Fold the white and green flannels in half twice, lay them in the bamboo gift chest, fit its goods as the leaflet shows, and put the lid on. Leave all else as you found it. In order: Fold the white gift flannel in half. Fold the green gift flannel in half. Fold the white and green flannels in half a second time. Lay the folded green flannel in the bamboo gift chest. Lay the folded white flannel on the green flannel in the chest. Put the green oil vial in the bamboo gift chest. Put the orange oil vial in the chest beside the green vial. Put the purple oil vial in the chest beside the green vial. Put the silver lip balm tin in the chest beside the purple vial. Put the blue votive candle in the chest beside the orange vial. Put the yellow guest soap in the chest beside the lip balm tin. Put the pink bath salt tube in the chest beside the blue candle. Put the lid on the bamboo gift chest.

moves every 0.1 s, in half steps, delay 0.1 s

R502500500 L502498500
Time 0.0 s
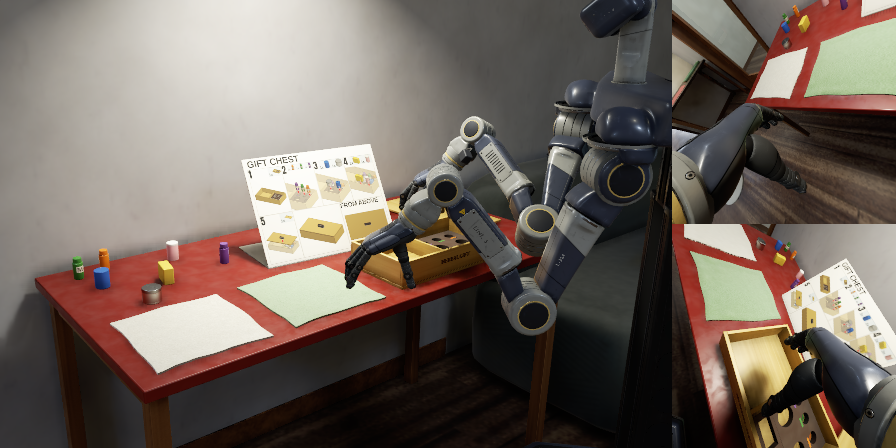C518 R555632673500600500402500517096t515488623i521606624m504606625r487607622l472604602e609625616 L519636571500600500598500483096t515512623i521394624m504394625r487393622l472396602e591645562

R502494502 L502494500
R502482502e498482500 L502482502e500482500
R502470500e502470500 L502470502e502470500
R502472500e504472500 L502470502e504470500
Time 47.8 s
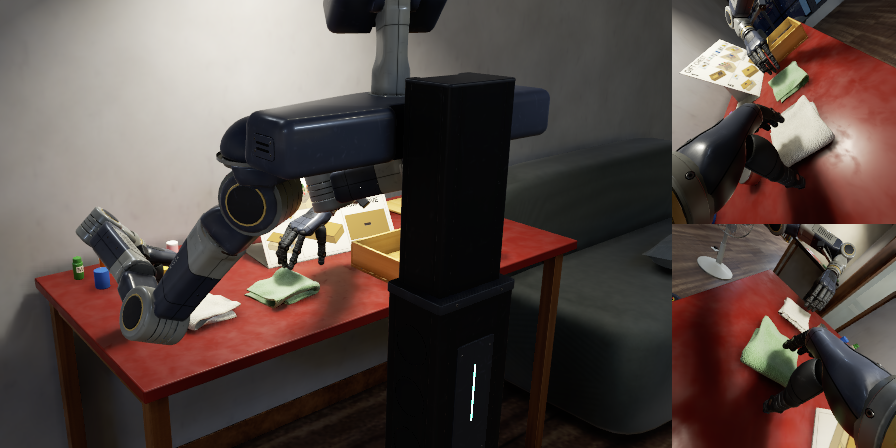C518 R476657650487598488428482433092t515492624i521598627m504601625r487602622l472600605e492598603 L410656600512598512429517432094t515507624i521399625m504399625r488398621l472399604e421629516

R484508483 L515508505e500500500
R493508491 L508508501
L502502500
R502500500
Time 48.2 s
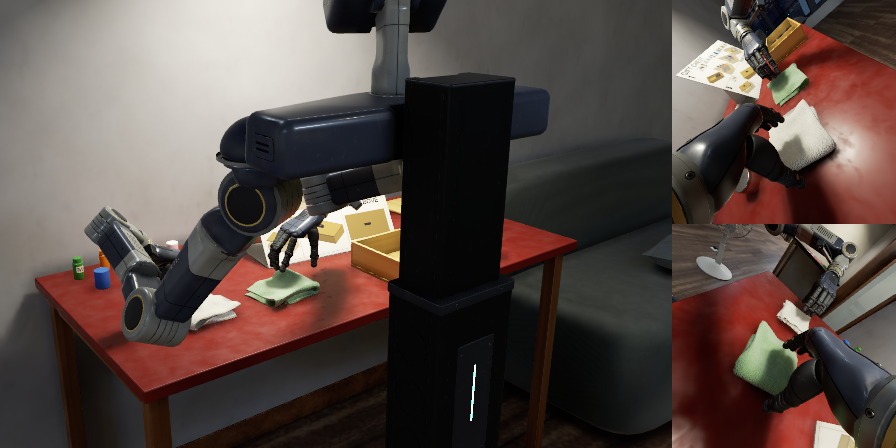C518 R473658647487598488428482433092t515492624i521598627m504601625r487602622l472600605e491598601 L412658601512599512429517432094t515507624i521399625m504399625r488398621l472399604e422630516

hold
R502502500500498500500t500506501i500502499m500495501r500497500l500496502 L502502498t500495500i500505500m500505500r500505500l500503502
R502520500t500507501i500495499r500496500 L502520498i500506500r500506500
R504538500t500506500m500495500r500496500l500496502 L502538498t500495500i500505500m500505500r500506500l500503502
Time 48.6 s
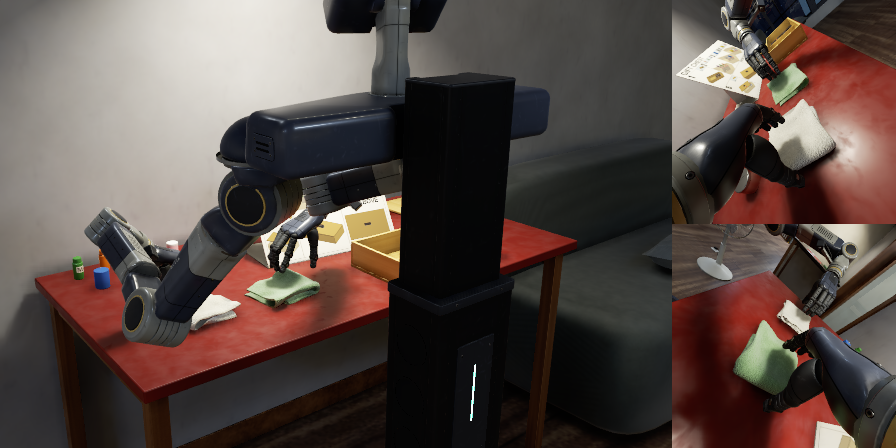C518 R473658647487598488429482432088t515495624i520597627m504599626r487600622l472598606e491598601 L412658601512598512429517432088t515505624i521402625m504401625r488401621l472400605e422630516

R504544500500498500500t500504500m500496500r500496500l500497501 L504544498t500495500i500504500m500505500r500505500l500502501
R502540500t500503500m500496500r500496500e513512511 L502540498t500493501i500504501m500503500l501504502
R502528500t500503500i501501500m500499500r500496500e509506509 L502530498t500497500i500502500m500503500
R502518498t500509501i500497501m500498500r500494500l500497501e507506505 L502518498t500494500i500503500r500506500l500506502
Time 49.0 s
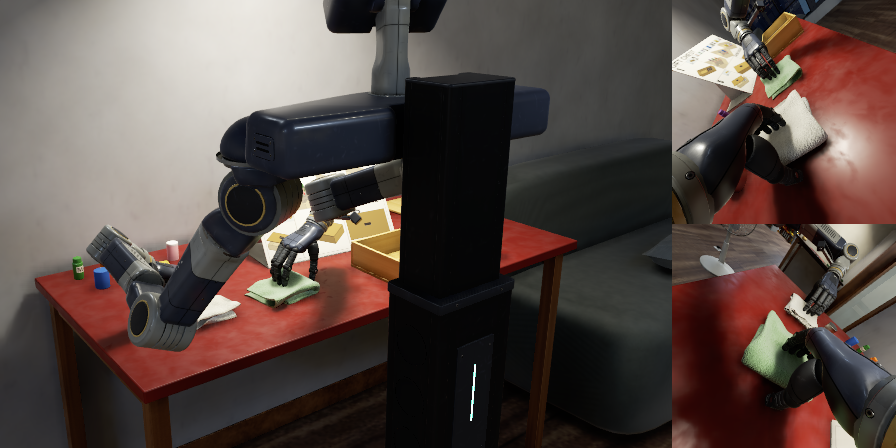C518 R473668648488598488429482432078t515501625i521593626m504594626r487595622l472594607e494602603 L413668601513598512429518432076t515498625i521407626m504406625r488407621l473405607e424632515

R502514498t500502500i500499500m500500499r500494500 L502514500t500488500i500507500m500504500l500505502
R502514498t501507501i500497500m500498500 Lt500501500i500500499m500501500r500499500l500499500
Rt501512501i500495500m500497500 Li500498500
Rl500499501
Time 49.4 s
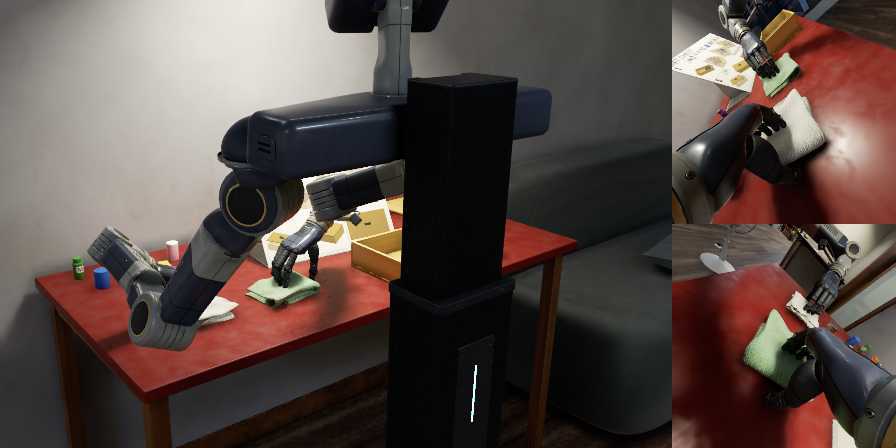C518 R474668648488599489429484431076t514501624i521591626m504593625r487589622l472591608e494602603 L412668601511599512428516432073t515497624i521410625m504408625r488409621l472408608e424631516

Rt501499500i500502500m500499500r500504500l500503499 Lt499502500i500498500
Ri500503499
R500512496496500504500t501501499i500499499m500496500r500496500l500494501 L500512498504500496500t499496500i500503500m499504500r500505500l500504501
R502510498491500509500t501503500m500495500r500496500l500491501 L500510498509500489500t499495500i500505500m500505500r500506500l500505501
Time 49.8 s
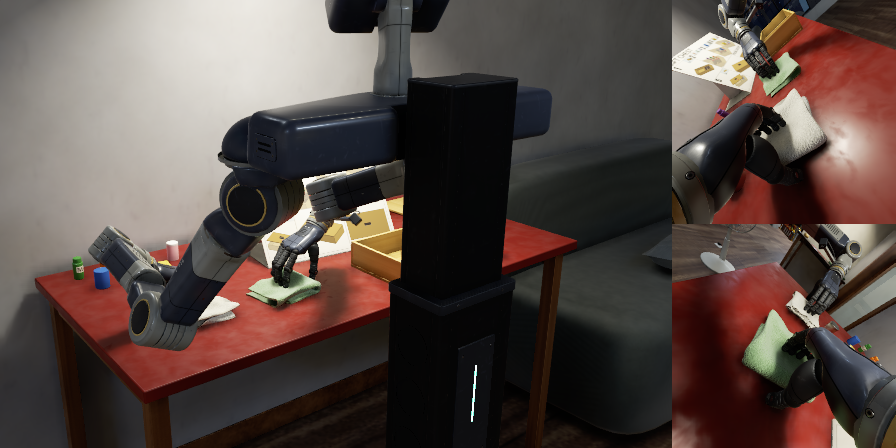C518 R474668648488599489429484431075t515501624i521590625m504591625r487591622l472592608e494602603 L413668601512599512429517432075t516498624i521408625m504408625r488408621l473408608e424631516

R504508500485500513500t500505500i500495500m500495500r500495500l500491501 L500508496513500485500t499495500i500506500m500505500l500506501
R504508500485500513500t501507500i500494500m500495500r500495500l500494500 L502510498511500487500t499494500i500505500m500505500r500505500l499501500
R502512498489500511500i500494500m500495500l500494500 L502512500507500491500t499493500i500506500m500505500r500505500l499499499
R500514496491500509500t501508501i500494500m500495500r500495500l500494500 L504514500507502491500i500505500m500505500r500505500l499497498
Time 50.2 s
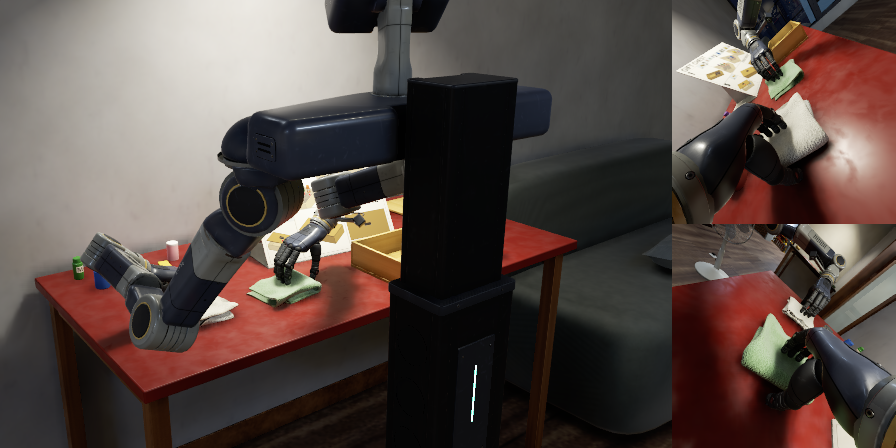C518 R474667648482597483430475433069t514502624i521585625m504586625r487585622l472582609e497602607 L412667601518597518430525433069t516498624i521414625m504414625r488415621l474417611e425632515

R497514494491500507500t500508501i500495500m500495500r500495500l500494500 L504514500507502491500t499492500i500505500m500505500r500505500l499497498
R497516494491498509500i500495500m500495500r500495500l500494500 L506514501507500491500i500505500m500505500r500505500l499496498
R497516494491498509500i500495500m500495500r500495500l500494500 L506516503509500489500t499492500i500505500m500505500r500505500l499492498
R499518494489500511500i500495500m500495500r500495500l500494500 L506516501509500489500t500492501i500505500m500505500r500505500
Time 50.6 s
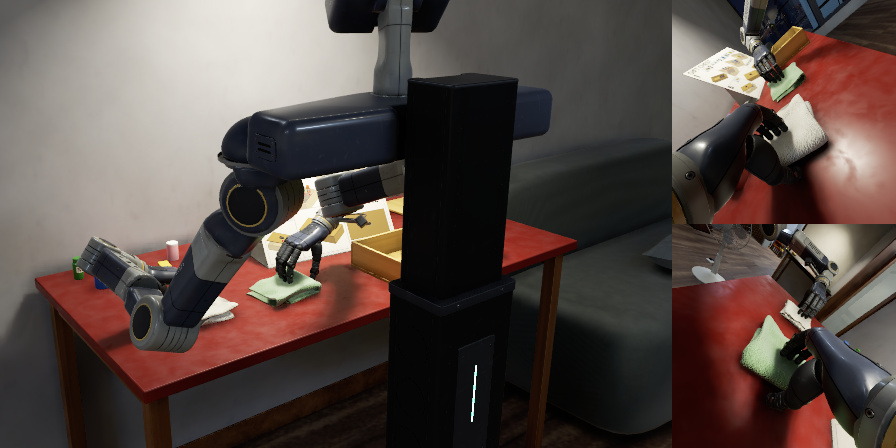C518 R474666648479596480431471433062t515502624i521578625m504579625r487578622l472573609e499602609 L412667601522595522431530434058t516494624i521422625m504421625r488422621l473416611e425632515

R499518494487500511500i500496500m500495500r500495500l500495500 L506516501509502489500t499492501i500505500m500505500r500505500
R497520494487498511500i500496500m500495500r500495500l501495500 L506518501511502487500i500505500m500505500r500505500
R497522494487498513500t501503500i500496500m500495500r500494500l501495500 L506518501511500487500t499493500i500505500m500505500r500504500
R497524492485500515500i500496500m500495500r500494500l500495500 L506520501511500487500t500494500i500505500m500505500r500504500
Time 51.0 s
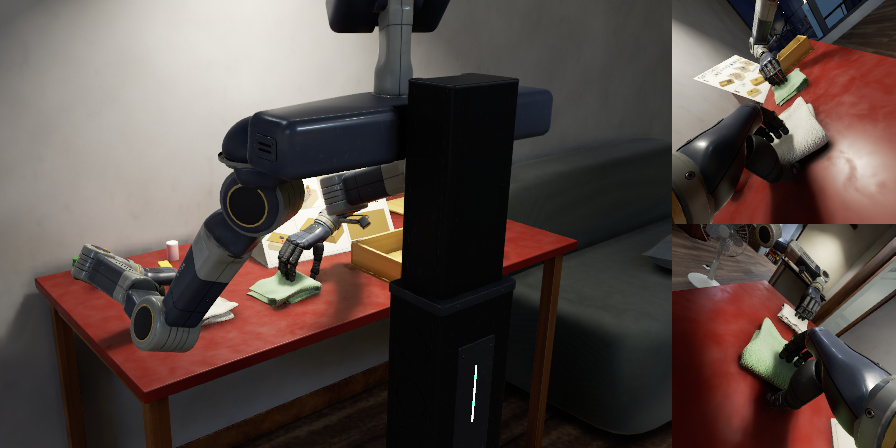C518 R474666649475594476433465435056t515502624i521573625m504574625r487573622l472567609e501602611 L412666600526593526433537436047t515488624i521427625m504426625r488427621l472410609e425632515

R495526492483500516500i500496500m500495500r500494500l500495500 L506520503513500485500t500495500i500505500m500505500r500504500
R495528490481498516500i500496500m500495500r500494500l500495500 L506518503513502485500t500496501i500505500m500505500r500504500
R497530488481498516500i500496500m500495500r500494500l500495500 L506516501511502487500t500498501i500505500m500505500r500504500
R495530486485500513500i500496500m500495500r500494500l500495500 L504514502t500499501i500505500m500505500r500504500
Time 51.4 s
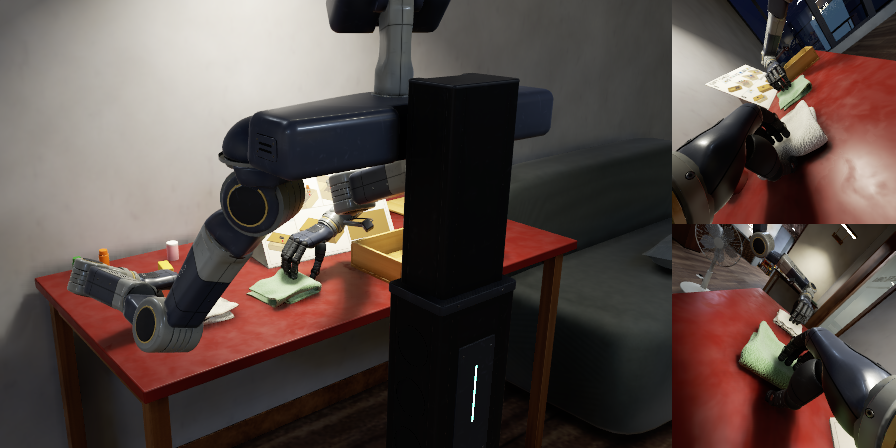C518 R475665650468589469436455438045t516507624i521567625m505567625r487564622l472560609e506603617 L412667601534588534436548440028t515477623i521433625m504433625r488432621l472410609e426633515

Rt499498501i500496500m499495500r500494500l500495500 Lt500499501i500505500m500505500r500504500
Ri500496500m499495500r500494500l500495500 Li500505500m500505500r500504500
Ri501496500m500495500r500494500l500495500 Lt500500501i500506500m500506500r500504500
Ri501496500m500495500r500494500l500495500 Lt500500501i500506500m500506500r500504500
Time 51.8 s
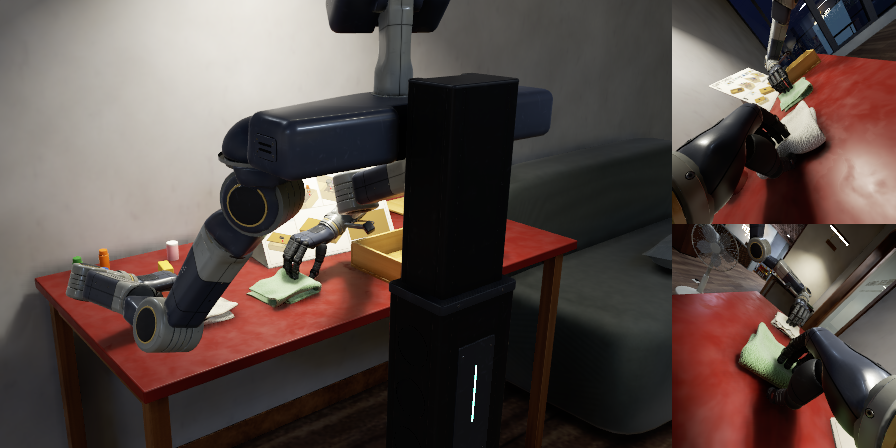C518 R475665650466589468436454439038t516509624i521563625m504560625r487557622l472554609e507603617 L412667601535587535436549440020t515473623i521438626m504438626r488437621l472410609e426633515

Ri500496500m500494500r500494500l500495500 Lt500499501i500507499m500506499r499504500
Ri500496500m500494500r500494499 Li500508499m500507499r499504500
Ri500495500m500494499r500494499 Lt500498501i500508499m500507499r500504500
Ri500495500m500494499 Lt500498500i500508499r500505500
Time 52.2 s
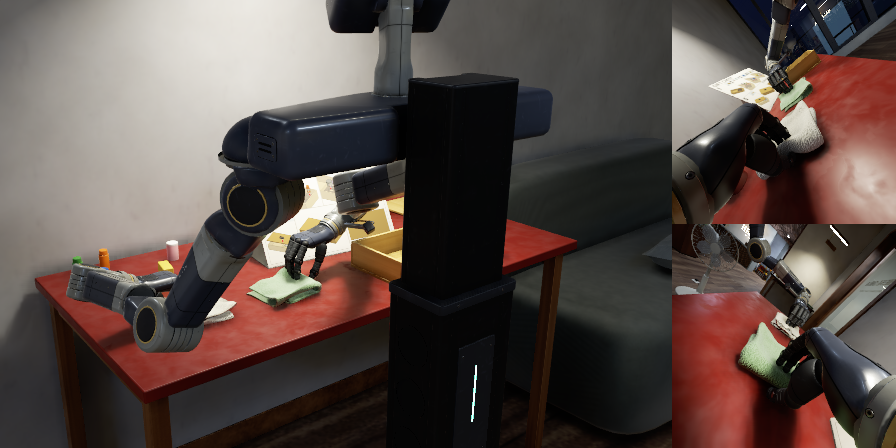C518 R475665649466588468436453439032t516509624i521558625m504553625r487549621l472549609e507603617 L412667601535587535437550441014t515472624i521443627m504443626r487442621l472410609e426633515

R494526484494498505500i500495500m500495500 L504508502498500500500t500502500i500506499m500507499r500505500
R492512483504498496500i500495500m500495500 L506492503489500509500i500503499m500508499r500505500
R490496481513500487500i500495500 L509474505478500520500r500505500
R490478483516500482500i500495499e447480453 L506460503476500524500t500498500i500504499m500503499r500507500
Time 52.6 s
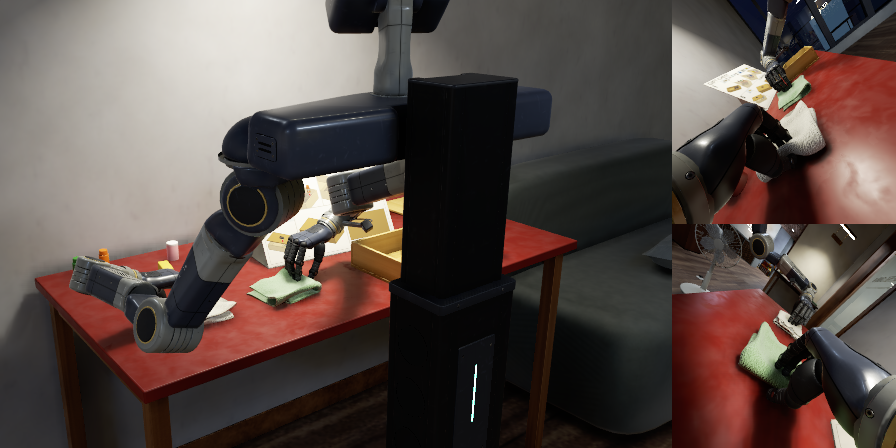C518 R473665648473592473433462436029t515506625i521552626m504547625r487547621l472549609e501603611 L413665602528592527433539437013t515475624i521446626m504449627r487448622l472410609e426633515

R493462487518500480500t500511500i500497499e451472454 L508452503476500526500t501485497i499510497m501504497
R495458488522500480500t501525498i499495498m500497499 L512448503478500524500t502473492i498516494m501506496l501501500
R497456490520498480500t500516500i500498500m500500501 L513442507482500520500t503466487i498519491m501509494e471472513
R493440493513500487500t500513500m500500501 L511424509i499519491m500510495l500501500
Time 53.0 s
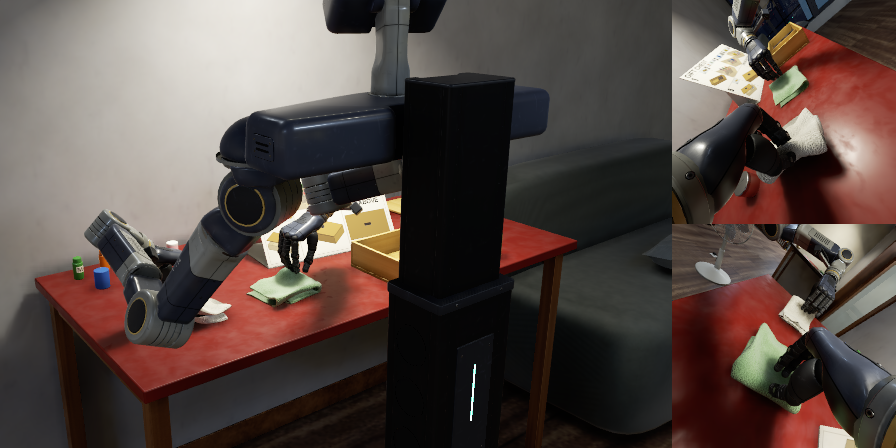C518 R473658646486598487429481432010t516521624i521547624m504545625r487547621l472549609e492599603 L414656602513598512428518432007t515471624i520449626m504450625r487452622l472411609e423631516

R491422491t499508500e476458482 L513406511l500502501
R493412487t500510500i500504501m500504500r500504500l501504500e473422491 L523400510t504469487i499519491m501510495
R496410482t500508500e475402494 L533402509500504500500t504468487i499520491m503511495
R503412470t500507500i500503501e478392480 L549414505500512498500i499521491l500499500
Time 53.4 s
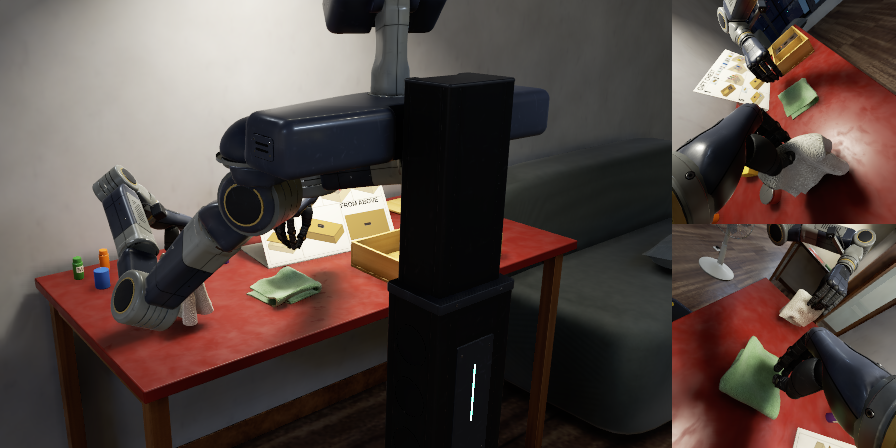C518 R471638644490599491429486431001t515533624i521549625m504549625r487550621l473552609e484582596 L418633604510599510427514433006t515470624i521449626m504450626r487453622l472413610e415622522

R512420457t500506500l500501500e483396469 L559430504502518498500t504467487e494482519
R519438444t500506500e488410461 L557448503502518498500t503466486m499511494
R524452441t500505500e492430457 L544464500500516498500i498520490m499511494
R523464450t500504499i500498499m500499499e497448464 L524482500
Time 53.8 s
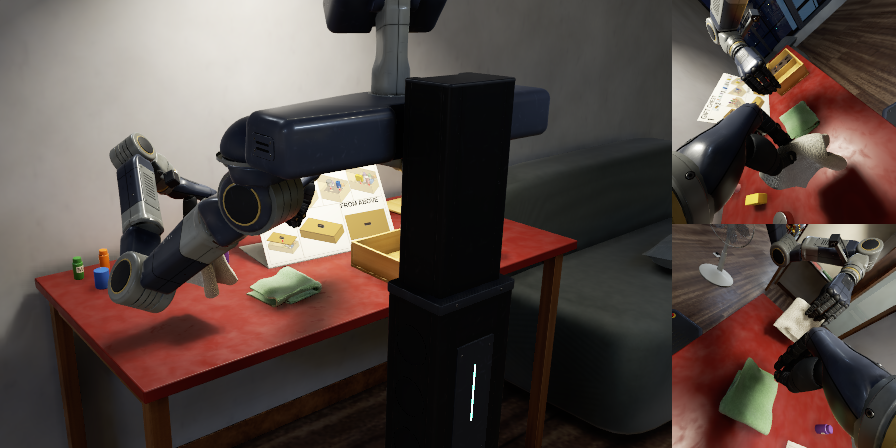C518 R474624633489599491429486431000t515539625i521551626m504550626r487551621l473553609e481562587 L430621605513599509419516443005t516471624i521450625m506451626r487453622l472412610e414617527

R518474462t501516494i499491497m501496498e500464476 L508494499500502500500
R512488479t503525488i498485493m501494496
Rt502519492i498488495m501496498 L502500500t503465486
R502500500t502509497i500493497m500499499
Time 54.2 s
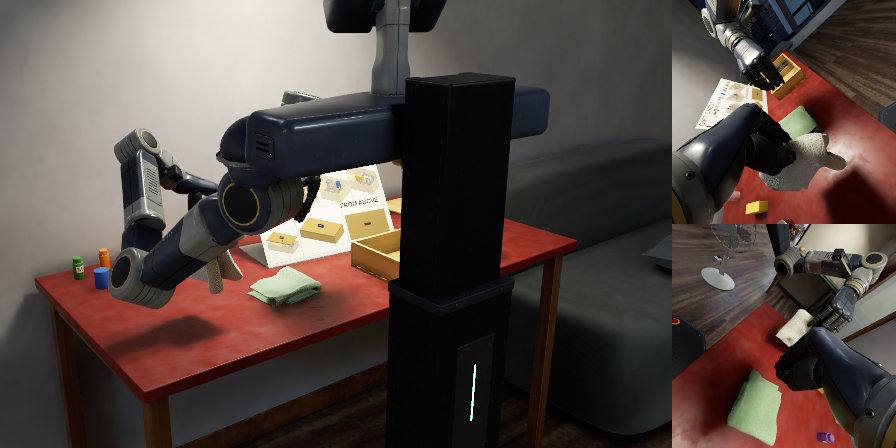C518 R476620627490599490429486431000t514544623i518551626m504549624r487551621l473553609e481557583 L431620605513599509419516444005t516471624i521450626m503452626r487453622l472412610e414617528

Rt501499499i503497499m499501500
Rt501499499i502498499
hold
hold
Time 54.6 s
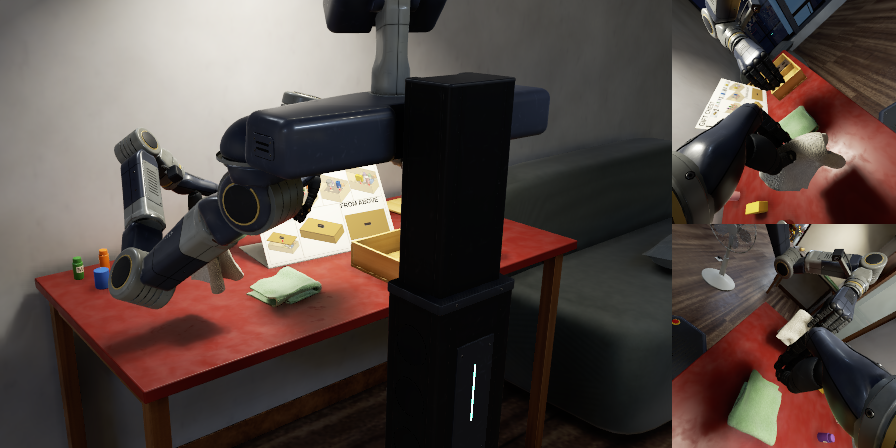C518 R476620628490599490429486431000t515541623i522551625m504550624r487551621l473553609e481557583 L431620605513599509419516444005t516470625i521449626m503451626r487453622l472412610e414617528

hold
hold
Rm501500500
Rt501502500
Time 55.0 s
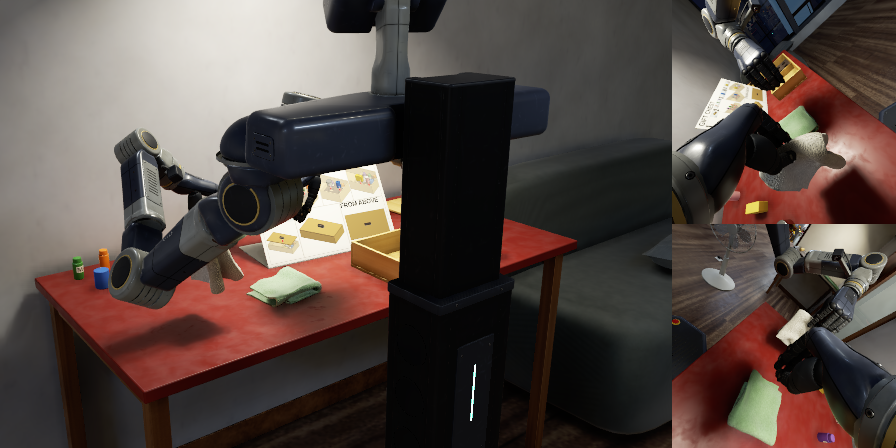C518 R476620628490599490429486431000t515541623i522551625m504550624r487551621l473553609e481557583 L431620605513599509419516444005t516470625i521449626m503451626r487453622l472412610e414617528

hold
Ri499498499m500499500
hold
hold
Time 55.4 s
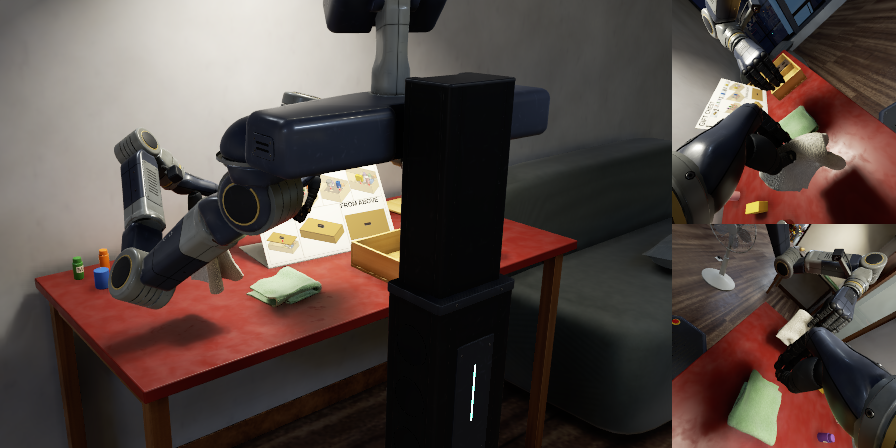C518 R476620628490599490429486431000t515541623i521551625m504550625r487551621l473553609e481557583 L431620605513599509419516444005t516470625i521449626m503451626r487453622l472412610e414617528

hold
hold
hold
hold
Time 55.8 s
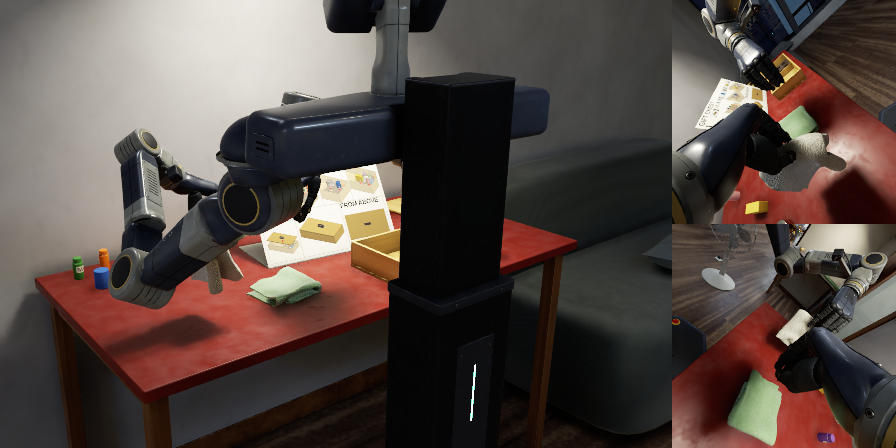C518 R476620628490599490429486431000t515541623i521551625m504549625r487551621l473553609e481557583 L431620605513599509419516444005t516470625i521449626m503451626r487453622l472412610e414617528

hold
Rt501503500i500497499
hold
hold
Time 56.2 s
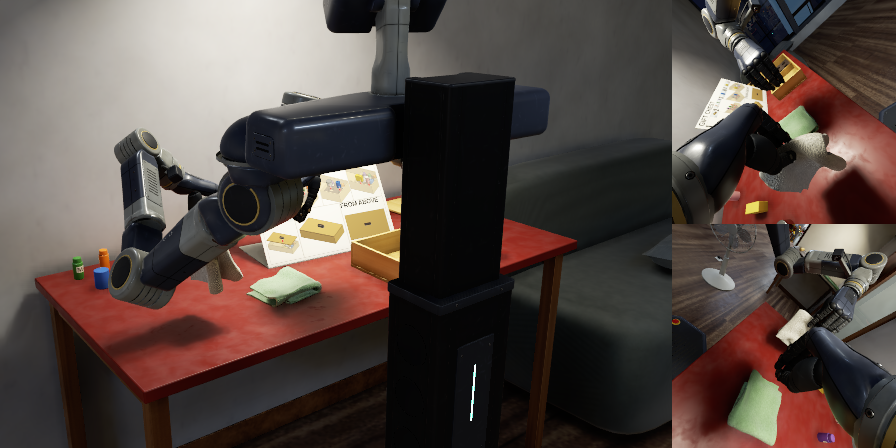C518 R476620628490599490429486431000t515541624i521551625m504549625r487551621l473553609e481557583 L431620605513599509419516444005t516470625i521449626m503451626r487453622l472412610e414617528

hold
hold
hold
hold
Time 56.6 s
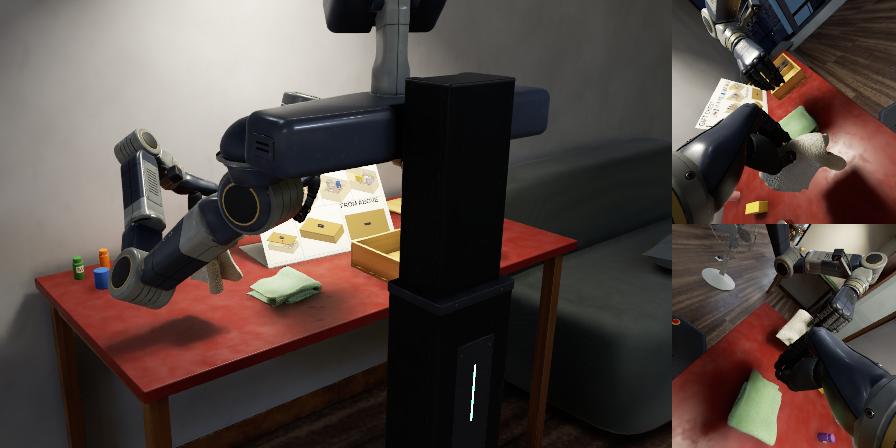C518 R476620628490599490429486431000t515542624i521552625m504549625r487551621l473553609e481557583 L431620605513599509419516444005t516470625i521449626m503451626r487453622l472412610e414617528

hold
hold
hold
hold
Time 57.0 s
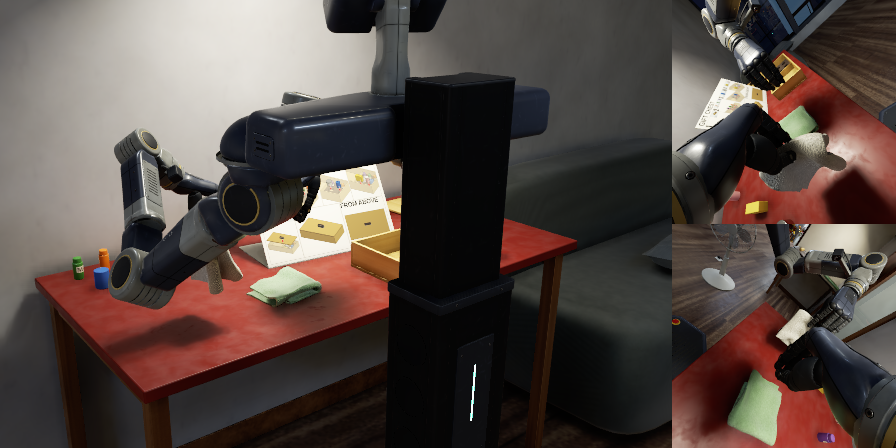C518 R476620628490599490429486431000t515542624i521552625m504549625r487551621l473553609e481557583 L431620605513599509419516444005t516470625i521449626m503451626r487453622l472412610e414617528

R501524514t500501499i500498500m500501500r500500501l500501500e508494525
R501552532t500490502i500510503m499512503r499512503l497511502e517492551
R500568542498500502500t500468504i502530504m499532504r499531504l496527502e522500566
R498574546t501457501i500543500m500543501r499542501l498539498e525516574
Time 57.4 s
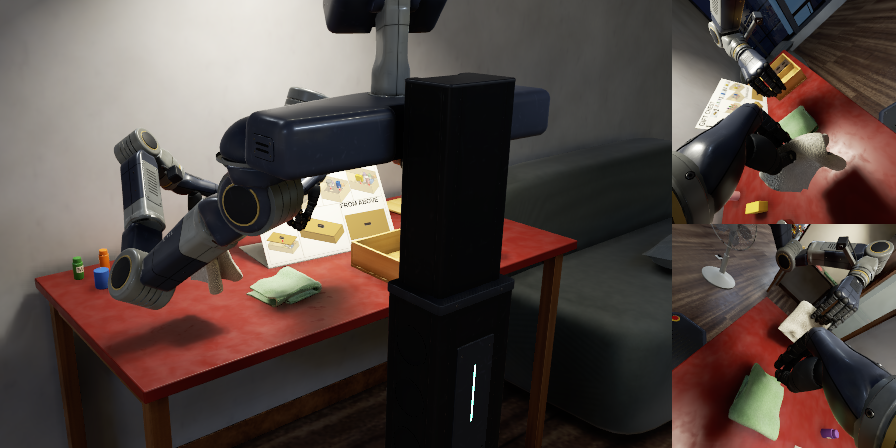C518 R476628632490599490429486431005t515537625i522557627m504556627r487557623l471559610e483556588 L431620605513599509419516444005t516470625i521449626m503451626r487453622l472412610e414617528

R499578548498500502500t500461498i499533498m501539497r501538497l502535494e523542568
R499580548l503520494e522560562
R500576544500500502500i499513497l502510495
R500568540500500504500t500497499l501504498
